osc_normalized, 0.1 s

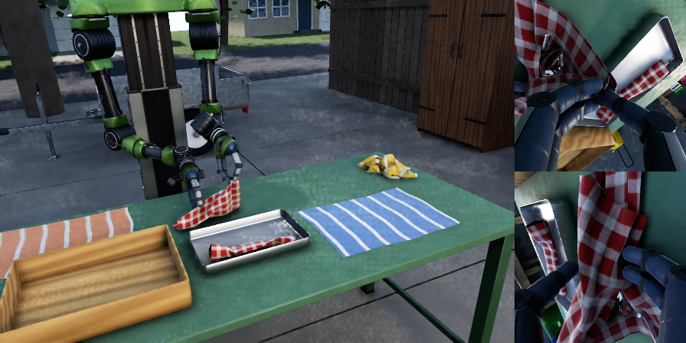R 604 8 54, 71 0 -70, -70 4 -71, 47, tips 0 -33 146, 12 32 147, -12 31 147. L 623 130 138, 50 0 -86, 71 58 41, 0, tips 0 6 143, 12 -6 145, -12 -5 145. Base. Camera 1791 -231 673, -86 33 -39, 38 92 -5

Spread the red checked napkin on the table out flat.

[0.000, 0.000, 0.000, 0.000, 0.000, 0.000, 0.25, 0.000, 0.000, 0.000, 0.000, 0.000, 0.000, 0.000, 0.000, 0.000, 0.000, 0.000, 0.000, 0.000, 0.000, 0.000, 1.00, 0.000, 0.000, 0.000, 0.000, 0.000, 0.000, 0.000, 0.000, 0.000, 0.000, 0.000, 0.000]
